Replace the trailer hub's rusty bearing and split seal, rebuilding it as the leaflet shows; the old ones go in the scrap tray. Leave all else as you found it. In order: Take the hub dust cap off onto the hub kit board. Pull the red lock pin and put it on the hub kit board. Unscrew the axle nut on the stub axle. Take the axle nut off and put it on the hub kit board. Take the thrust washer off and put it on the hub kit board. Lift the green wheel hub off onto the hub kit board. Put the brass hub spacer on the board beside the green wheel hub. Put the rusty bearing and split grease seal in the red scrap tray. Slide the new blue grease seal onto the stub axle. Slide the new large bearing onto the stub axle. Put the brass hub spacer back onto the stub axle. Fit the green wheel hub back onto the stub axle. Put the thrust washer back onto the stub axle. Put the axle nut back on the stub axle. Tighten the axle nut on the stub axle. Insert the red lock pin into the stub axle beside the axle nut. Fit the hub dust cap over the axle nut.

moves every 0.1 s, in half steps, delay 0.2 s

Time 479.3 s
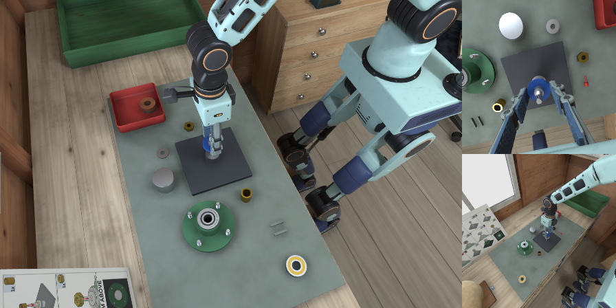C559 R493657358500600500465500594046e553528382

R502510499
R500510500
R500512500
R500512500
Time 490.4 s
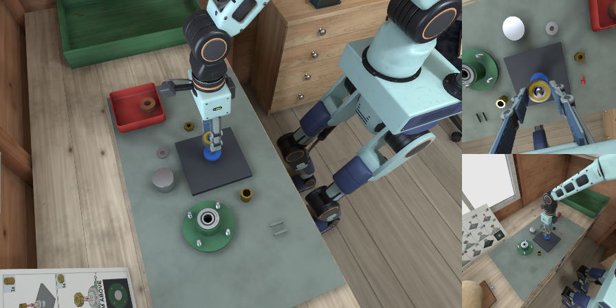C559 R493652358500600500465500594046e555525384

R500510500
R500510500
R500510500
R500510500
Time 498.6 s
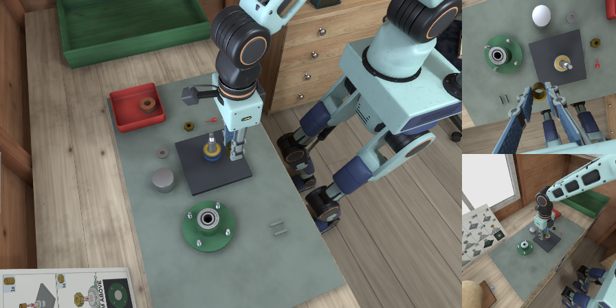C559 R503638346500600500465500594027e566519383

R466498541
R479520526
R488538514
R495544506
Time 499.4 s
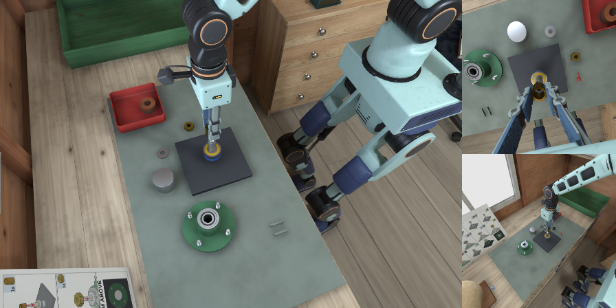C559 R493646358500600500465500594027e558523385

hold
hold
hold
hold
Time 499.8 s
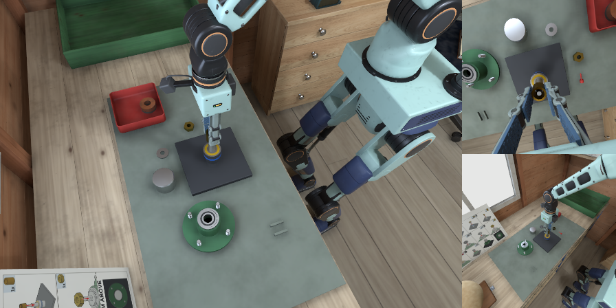C559 R493649358500600500465500594027e557524384

R500500500
R500502500
R500504500
R500504500
R500506500
R500506500
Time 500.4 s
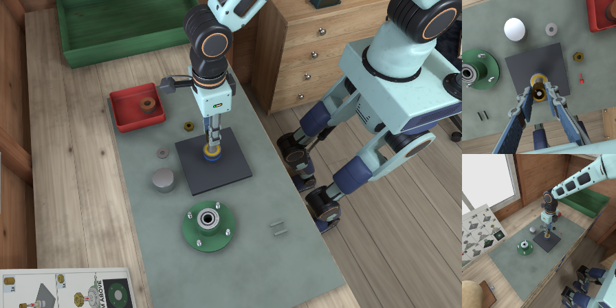C559 R493650358500600500465500594027e557524384

R500508500
R500510500
R500512500
R500510500
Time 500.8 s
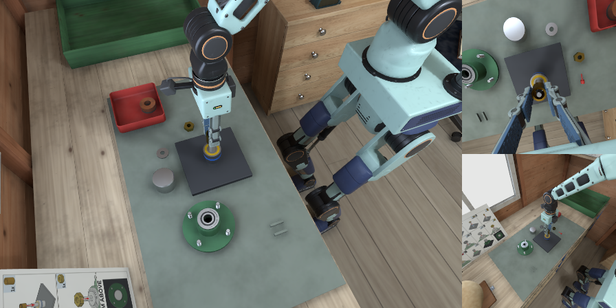C559 R493651358500600500465500594027e556525384

R500510500
R500510500
R500512500
R500512500
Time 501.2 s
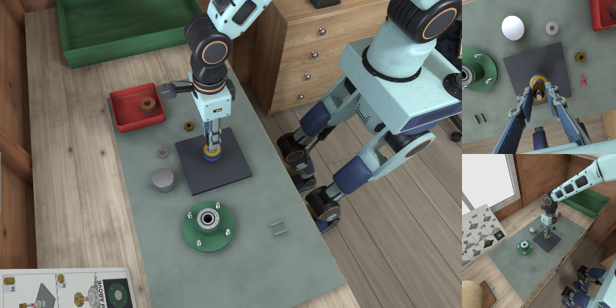C559 R493653358500600500465500594027e555526384

R500510500
R500510500
R500512500
R500512500
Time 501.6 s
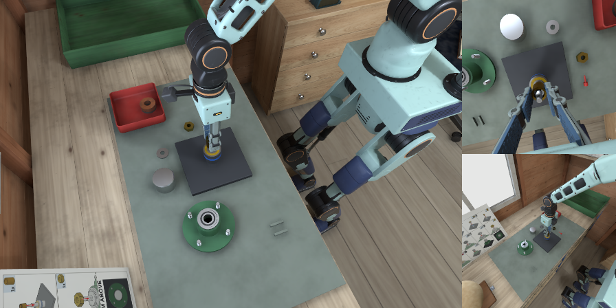C559 R493656358500600500465500594027e553527383

R500510500
R500510500
R500510500
R500508500
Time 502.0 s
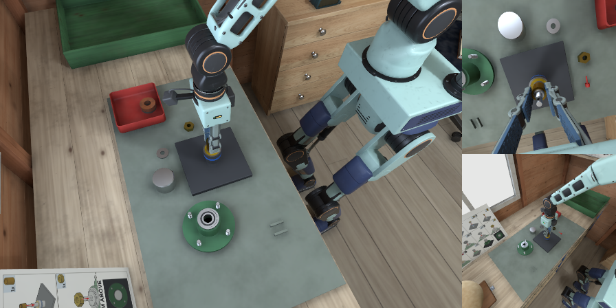C559 R493659358500600500465500594027e552528383

R500506500
R500504500
hold
hold
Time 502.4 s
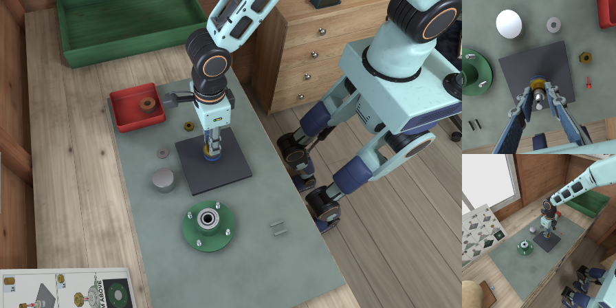C559 R493660358500600500465500594027e552529382

R500502500500500500517
hold
hold
hold
R500486500
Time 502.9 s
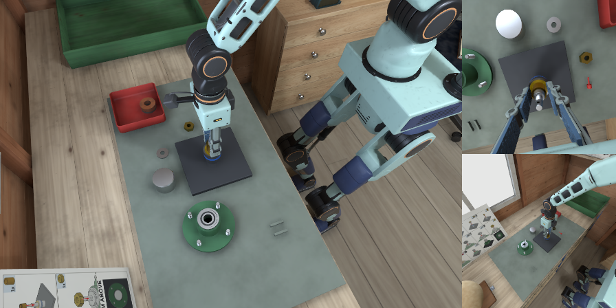C559 R493661358500600500465500594040e551529382

R500462500
R500438500
R500422500
R500422497
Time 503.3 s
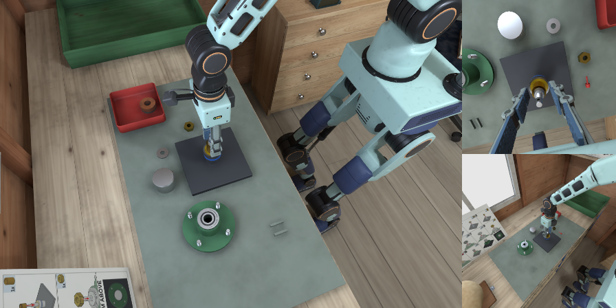C559 R493655358500600500465500594044e555526384

R500432493
R500452480502500499532
R501480462
R498502438
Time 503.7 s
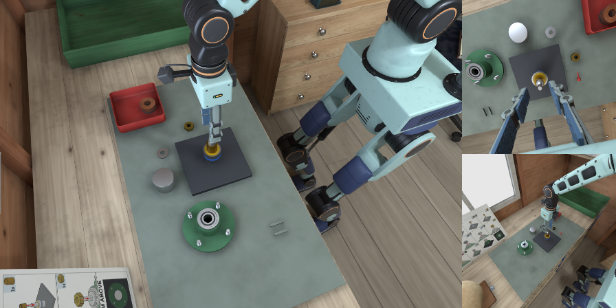C559 R493641357499600500465500594044e561521385

R498516421
R497524411
R497526404
R499528400
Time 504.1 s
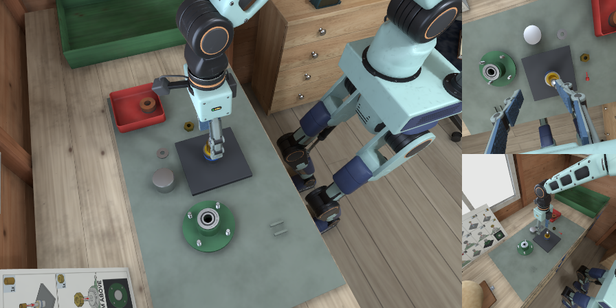C559 R493640343500600501465499594076e558526377

R499526403
R498528416
R498532431
R498540448
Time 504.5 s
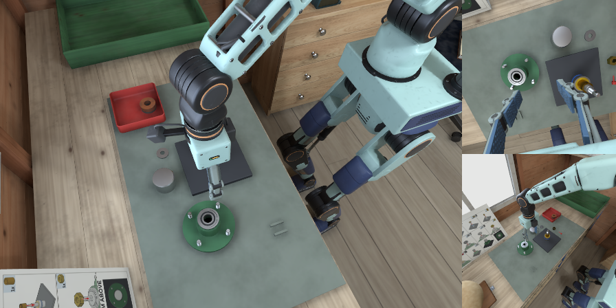C559 R492646321500600501466499594076e554535366

R499544466
R498542481
R498540491
R499528498
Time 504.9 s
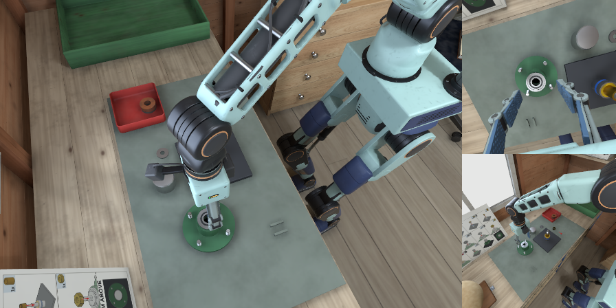C559 R492654312500600501466499594076e551541360

R500512500
R501502502
hold
hold
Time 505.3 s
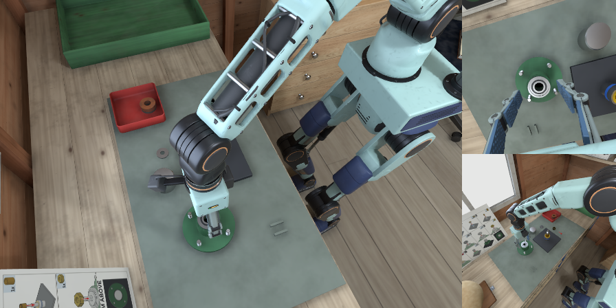C559 R492660311500600501466499594076e550544359

R500512500
R500526500
R499534498
R499532498
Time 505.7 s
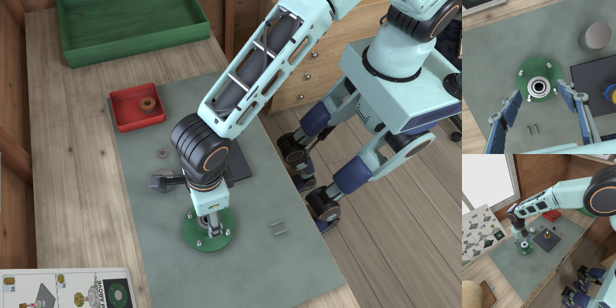C559 R492661311500600500465500594076e549545358

R500528500
R500524500
hold
R501504502
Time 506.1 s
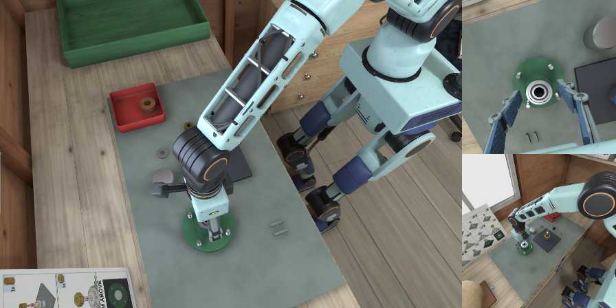C559 R492667311500600501466499594076e548548357

hold
R500500500498500501468
hold
hold
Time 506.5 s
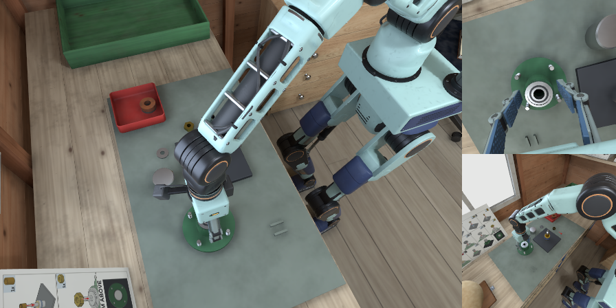C559 R492669311500600500465500594076e547548357

hold
hold
hold
hold
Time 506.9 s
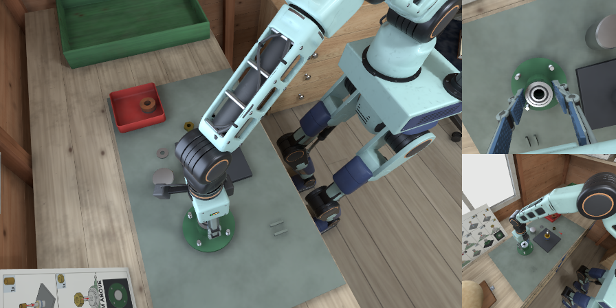C559 R492669311499600500465500594058e547548357

hold
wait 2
R500476500
R500450500
R498414497
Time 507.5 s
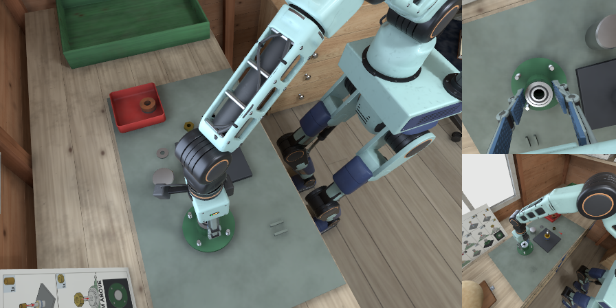C559 R492669311500600500465500594057e548548357

R498388501
R500388513500500500500
R500400530
R502420552
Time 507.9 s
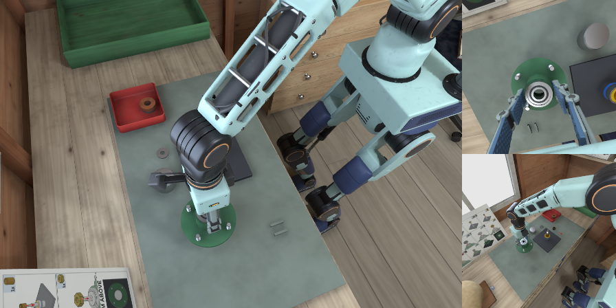C559 R492652311500600500465500594057e552539362

R502434572
R503452586
R503462593
R503466596
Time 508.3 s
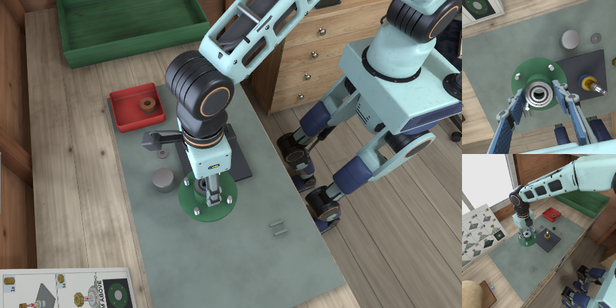C559 R492638321500600500465500594057e557531369

R503466596
R503468589
R504474578
R502484562
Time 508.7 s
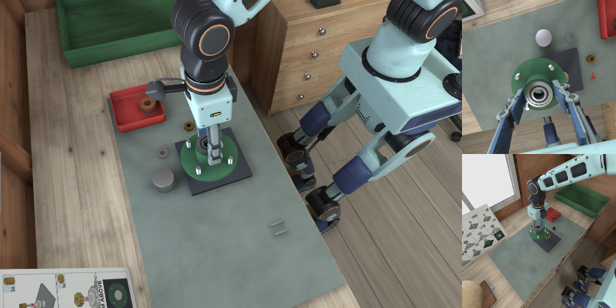C559 R493632341500600500465500594057e562522380

R502500552
R500524533500500500500
R501544514
R502554503
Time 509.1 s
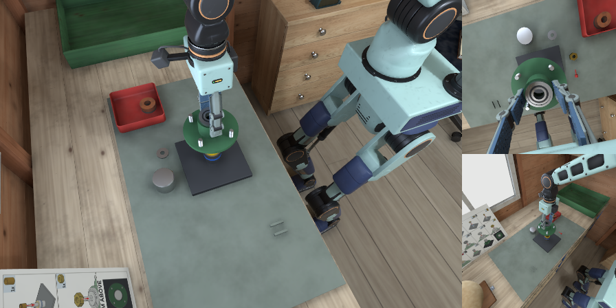C559 R493631357500600500465500594057e564519387

R501556502
R500546500
R500536500
R503526500
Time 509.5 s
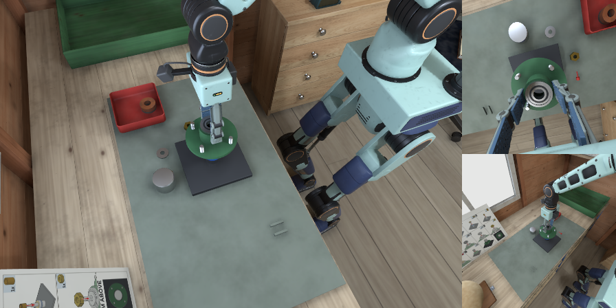C559 R493643358500600500465500594057e560522385

R503520500
R500508500
R500496500
hold
